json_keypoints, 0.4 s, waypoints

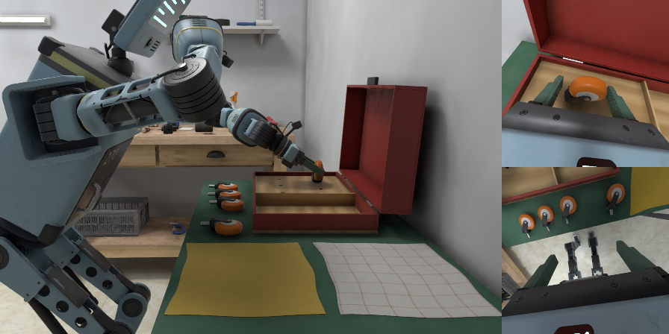R 351 -99 1073, 0 0 -100, 0 -100 0, 110. L 712 123 883, 85 -3 -53, -3 -100 1, 79. Base. Camera 471 -1185 1150, 2 98 -19, 100 -2 0
{"right": {"points": [351.5, -98.7, 1192.8, 351.4, -33.5, 1072.9, 351.4, -163.5, 1072.7]}, "left": {"points": [610.1, 126.5, 946.2, 710.4, 73.3, 883.3, 713.4, 172.3, 882.3]}, "base": [0.0, 0.0, 0.000]}

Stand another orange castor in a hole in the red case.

{"left": {"points": [584.0, 122.6, 997.0, 675.5, 69.2, 922.0, 678.3, 168.2, 920.4]}, "base": [-0.1, -0.1, 0.000]}
